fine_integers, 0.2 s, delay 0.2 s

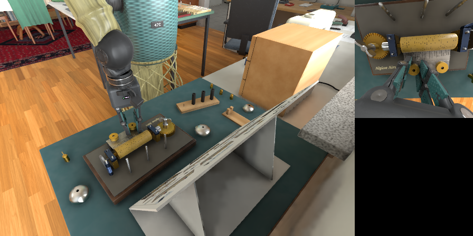R 623 -282 74, 1 1 -100, -11 -99 -1, 22. Base. Camera 1069 -358 470, -67 35 -65, 47 88 -1
62319,-28195,7380,-31291,1745,-165,2195,0,0,0

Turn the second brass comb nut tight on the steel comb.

62216,-28126,7563,-27479,15035,52,1328,-1,2,3
